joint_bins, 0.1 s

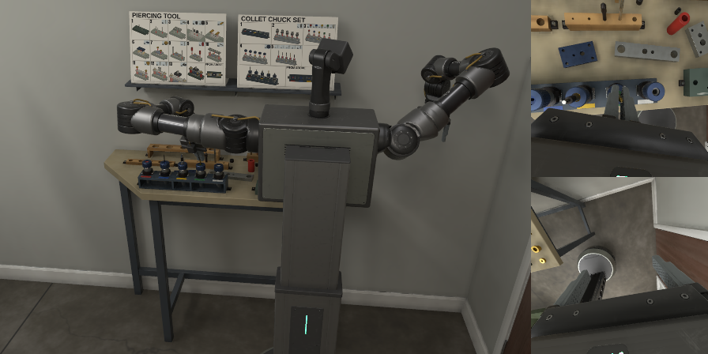R joints -33 131 31 111 -68 28 139, 453 -442 289, 0 0 -100, 0 -100 0, 110. L joints 105 83 -112 120 -60 -11 -71, 459 475 144, 41 -11 -91, -26 -97 0, 5. Torso joints 839. Base. Camera -1379 35 1032, 88 8 -46, 10 -100 1

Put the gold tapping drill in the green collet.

128 128 128 128 128 128 128 255 127 128 127 128 129 126 129 47 128 128 128 128
